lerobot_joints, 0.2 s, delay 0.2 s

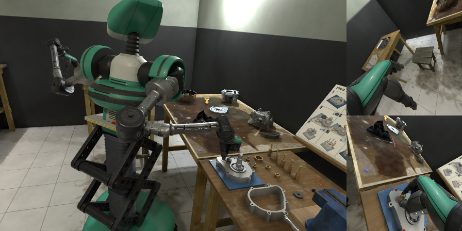R joints -62 -4 72 135 93 -60 -48, 113 -480 64, 7 -1 -100, 99 -11 7, 4, tips 15 33 124, 16 61 126, 7 45 63, -10 42 56, -22 42 51. L joints -9 52 82 90 69 -108 -40, 242 677 227, 0 0 -100, -100 0 0, 96, tips 15 12 123, 21 -106 124, 4 -106 125, -13 -107 122, -28 -104 102. Torso joints 200. Base. Camera -710 -660 581, 81 44 -39, 50 -86 6
{"right_j1.pos": -61.5, "right_j2.pos": -4.1, "right_j3.pos": 72.3, "right_j4.pos": 135.3, "right_j5.pos": 93.0, "right_j6.pos": -59.9, "right_j7.pos": -47.8, "right_grip.pos": 5, "right_thumb_x.pos": 15.0, "right_thumb_y.pos": 33.3, "right_thumb_z.pos": 124.3, "right_index_x.pos": 15.7, "right_index_y.pos": 60.8, "right_index_z.pos": 125.7, "right_middle_x.pos": 6.6, "right_middle_y.pos": 44.9, "right_middle_z.pos": 63.1, "right_ring_x.pos": -9.7, "right_ring_y.pos": 41.7, "right_ring_z.pos": 56.1, "right_little_x.pos": -22.0, "right_little_y.pos": 42.1, "right_little_z.pos": 50.6, "left_j1.pos": -9.0, "left_j2.pos": 51.9, "left_j3.pos": 81.6, "left_j4.pos": 90.1, "left_j5.pos": 69.0, "left_j6.pos": -108.1, "left_j7.pos": -39.8, "left_grip.pos": 100, "left_thumb_x.pos": 15.0, "left_thumb_y.pos": 12.0, "left_thumb_z.pos": 123.1, "left_index_x.pos": 21.1, "left_index_y.pos": -105.7, "left_index_z.pos": 124.2, "left_middle_x.pos": 4.0, "left_middle_y.pos": -106.2, "left_middle_z.pos": 125.3, "left_ring_x.pos": -12.6, "left_ring_y.pos": -106.9, "left_ring_z.pos": 121.5, "left_little_x.pos": -28.1, "left_little_y.pos": -104.4, "left_little_z.pos": 102.2, "t1.pos": 199.6, "forward.pos": 0.0, "left.pos": 0.0, "turn_left.pos": 0.0}

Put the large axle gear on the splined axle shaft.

{"right_j1.pos": -61.6, "right_j2.pos": -4.1, "right_j3.pos": 72.3, "right_j4.pos": 135.2, "right_j5.pos": 93.1, "right_j6.pos": -59.9, "right_j7.pos": -47.8, "right_grip.pos": 10, "right_thumb_x.pos": 14.8, "right_thumb_y.pos": 29.7, "right_thumb_z.pos": 124.3, "right_index_x.pos": 14.7, "right_index_y.pos": 64.1, "right_index_z.pos": 125.7, "right_middle_x.pos": 6.6, "right_middle_y.pos": 44.9, "right_middle_z.pos": 68.5, "right_ring_x.pos": -9.7, "right_ring_y.pos": 40.6, "right_ring_z.pos": 62.3, "right_little_x.pos": -21.1, "right_little_y.pos": 39.8, "right_little_z.pos": 55.8, "left_j1.pos": -9.0, "left_j2.pos": 51.9, "left_j3.pos": 81.6, "left_j4.pos": 90.1, "left_j5.pos": 69.0, "left_j6.pos": -108.1, "left_j7.pos": -39.8, "left_grip.pos": 100, "left_thumb_x.pos": 15.0, "left_thumb_y.pos": 11.9, "left_thumb_z.pos": 123.1, "left_index_x.pos": 21.1, "left_index_y.pos": -105.6, "left_index_z.pos": 124.3, "left_middle_x.pos": 4.0, "left_middle_y.pos": -106.2, "left_middle_z.pos": 125.3, "left_ring_x.pos": -12.6, "left_ring_y.pos": -106.9, "left_ring_z.pos": 121.5, "left_little_x.pos": -28.1, "left_little_y.pos": -104.4, "left_little_z.pos": 102.2, "t1.pos": 199.6, "forward.pos": 0.0, "left.pos": 0.0, "turn_left.pos": 0.0}
